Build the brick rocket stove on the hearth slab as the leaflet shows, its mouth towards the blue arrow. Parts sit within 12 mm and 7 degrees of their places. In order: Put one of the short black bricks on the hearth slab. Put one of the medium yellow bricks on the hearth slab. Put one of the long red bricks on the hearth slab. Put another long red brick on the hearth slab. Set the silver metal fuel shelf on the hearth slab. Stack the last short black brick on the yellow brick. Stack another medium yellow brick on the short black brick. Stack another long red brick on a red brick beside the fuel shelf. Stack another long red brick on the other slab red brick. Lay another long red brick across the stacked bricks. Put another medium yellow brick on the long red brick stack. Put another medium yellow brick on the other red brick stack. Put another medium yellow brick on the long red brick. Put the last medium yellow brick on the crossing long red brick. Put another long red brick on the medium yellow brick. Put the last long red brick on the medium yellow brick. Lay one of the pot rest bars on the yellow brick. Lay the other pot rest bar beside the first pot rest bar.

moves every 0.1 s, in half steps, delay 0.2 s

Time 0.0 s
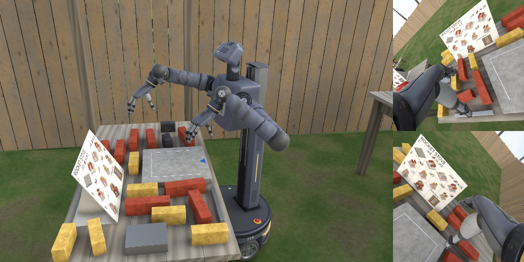C525 R430653636500600500407500463096t515488623i521606624m504606625r487607622l472604602e447627723 L503662576500600501593499537096t515512623i521394624m504394625r488393622l472396602e587655553

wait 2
R503504498498498497500
R507510493495496493500
R510518486495496489500e498508504
R513522481491494484500e498508504
R518526477486492480500e496512508
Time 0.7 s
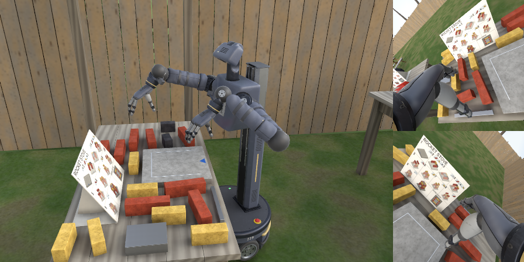C525 R431655635503600498408502461096t515488623i521606624m504606625r487607622l472604602e447628723 L503662576500600501593499537096t515512623i521394624m504394625r488393622l472396602e587655553

R523530474483492476500e494520509
R528532470479492471500e493524507
R533532467476492463500e493526510
R538530463471494459500e493526510
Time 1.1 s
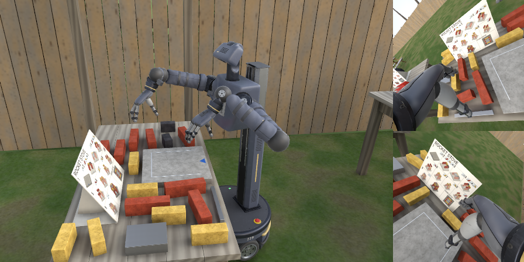C525 R436661629520597488411512455096t515488623i521606624m504606625r487607622l472604602e446631724 L503662576500600501593499537096t515512623i521394624m504394625r488393622l472396602e587655553

R541524461469496456500e493530515
R542516460465500451500e493534515
R541502458462506444500e494538512
R540486459458512434500e494540519
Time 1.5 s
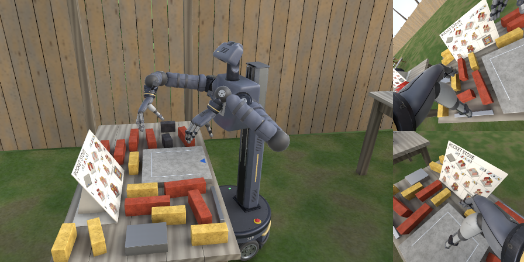C525 R445666620549582471420528447096t515488623i521606624m504606625r487607622l472604602e444637726 L503662576500600501593499537096t515512623i521394624m504394625r488393622l472396602e587655553

R538462463457518423500e495538521
R533436471460522413500e497536520
R529412482466524404500e500532520
R521396492473524397500e498528521
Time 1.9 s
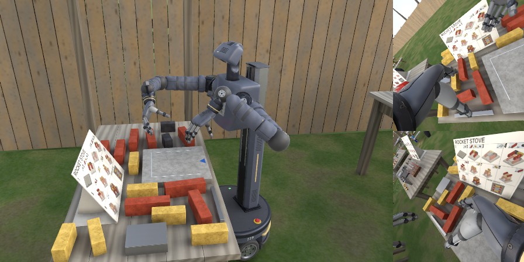C525 R455659611576536446435550443096t515488623i521606624m504606625r487607622l472604602e443645730 L503662576501600501593499537096t515512623i521394624m504394625r488393622l472396602e587655553

R510390503478520390500e498526518
R494388512482516385500e500524520
R478394521484512381500e500524524
R464404526487508379500
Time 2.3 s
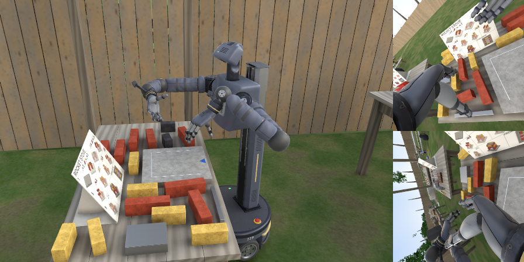C525 R458634609565466432476576439096t515488623i521606624m504606625r487607622l472604602e443650734 L503662576500600501593499537096t515512623i521394624m504394625r488393622l472396602e587655553

R452420529492504375500
R443436531494500374500
R435456527495498373500
R433484516498500371500
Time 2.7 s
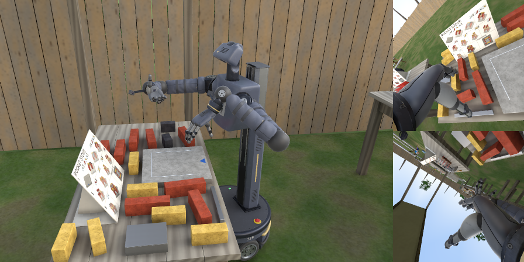C525 R447613614508426434540563434096t515488623i521606624m504606625r487607622l472604602e443655738 L503662576501600501593499537096t515512623i521394624m504394625r488393622l472396602e587655553

R438518500503506374500
R451548486510510387500
R463568480515514401500e500502483
R477580482519516410500e500506480
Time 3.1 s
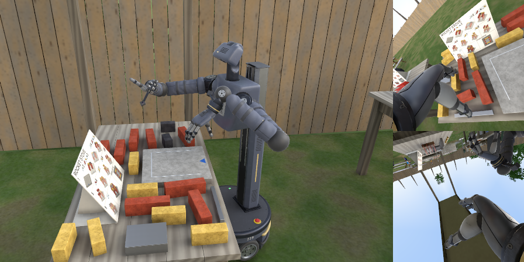C525 R431614616443451434573507432096t515488623i521606624m504606625r487607622l472604602e443659740 L503662576501600501593499537096t515512623i521394624m504394625r488393622l472396602e587655553

R485592489521518416500e500504483
R490596503521520419500e500502490
R486598522521526419500e500502497
R481602543519530417500e501506512
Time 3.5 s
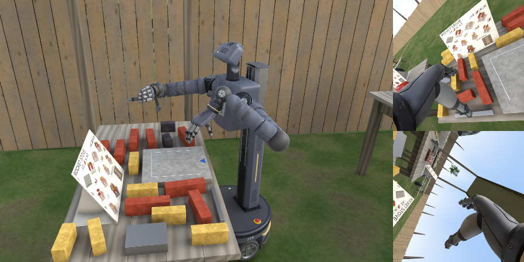C525 R425634613421507439557473422096t515488623i521606624m504606625r487607622l472604602e443660737 L503662576501600501593499537096t515512623i521394624m504394625r488393622l472396602e587655553

R473604566518534418500e503512528
R467602585516540420500e504512539
R471598597515544421500e505510548
R479588604511546426500e508514556
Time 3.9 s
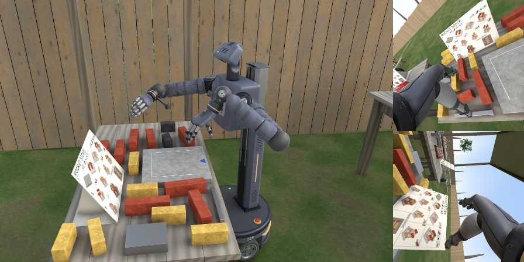C525 R421658625431561462516462409096t515488623i521606624m504606625r487607622l472604602e444662739 L503662576500600501593499537096t515512623i521394624m504394625r488393622l472396602e587655553

R486578604510544431500e510512555
R496566597511542440500
R501554588510538449500
R506542574509534457500
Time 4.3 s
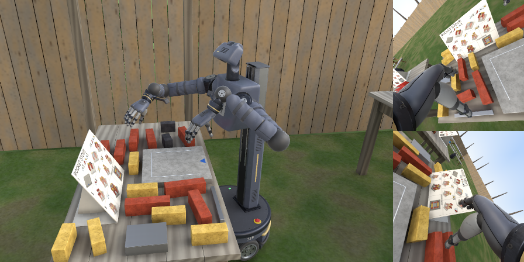C525 R418678647465593486467474409096t515488623i521606624m504606625r487607622l472604602e445665751 L503662576500600501593499537096t515512623i521394624m504394625r488393622l472396602e587655553

R508532563509528464500
R509524550507522473500
R507518537506516481500
R504512522503510488500
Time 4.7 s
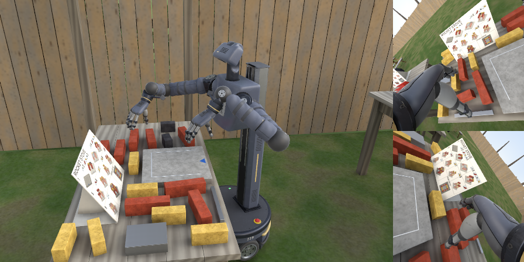C525 R420687663492600497442494419096t515488623i521606624m504606625r487607622l472604602e447666759 L503662576500600501593499537096t515512623i521394624m504394625r488393622l472396602e587655553

R503504510
hold
hold
hold
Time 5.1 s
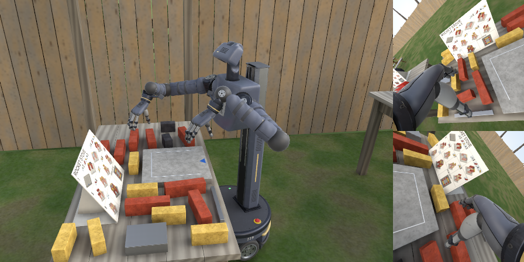C525 R421689668500600500436500423096t515488623i521606624m504606625r487607622l472604602e448667762 L503662576501600501593499537096t515512623i521394624m504394625r488393622l472396602e587655553

R500496500 L500494500
R500484500e499480498 L500482500e500484500
R500466500e499464498 L500466500e500468500
R500452500e498454497 L501452502e494460499
R500450500e498456497 L501450502e490462497
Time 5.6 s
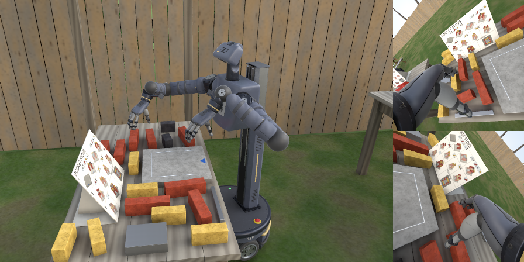C525 R421687668500600500437500423096t515488623i521606624m504606625r487607622l472604602e448665762 L503660576500600501593499537096t515512623i521394624m504394625r488393622l472396602e587654553

R500458500e498462497 L498460501e496466501
R500466500e500466497 L498466501e500466500
R500466500e500462500 L500464500e503460500
R500468500500500500500e500464500 L500468500e506462501
